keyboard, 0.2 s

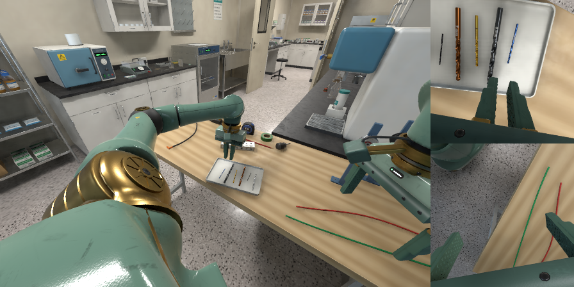R 278 274 168, 0 100 0, -5 0 100, 110. L 56 440 536, -3 100 -7, -89 0 45, 14. Camera 503, 0 57 82, 100 0 0

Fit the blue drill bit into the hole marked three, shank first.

L> a7 f2 s13 k7 q1 j4
